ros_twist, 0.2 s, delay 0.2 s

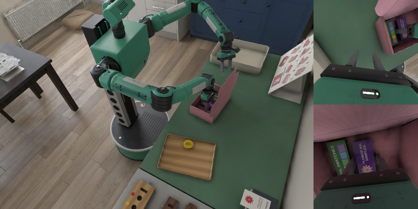R 631 33 19, 19 -4 -98, -17 -99 0, 64. L 647 280 125, 21 -30 -93, -65 -75 10, 45. Base. Camera 839 -851 1135, -37 52 -77, 88 46 -11

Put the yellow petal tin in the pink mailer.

right_twist: {linear: {x: -0.022, y: -0.036, z: 0.243}, angular: {x: -0.01, y: -0.02, z: -0.02}}
right_gripper: {position: 0.064}
left_twist: {linear: {x: 0.002, y: 0.000, z: -0.001}, angular: {x: 0.00, y: 0.00, z: 0.00}}
left_gripper: {position: 0.045}
cmd_vel: {linear: {x: 0.000, y: 0.000}, angular: {z: 0.00}}
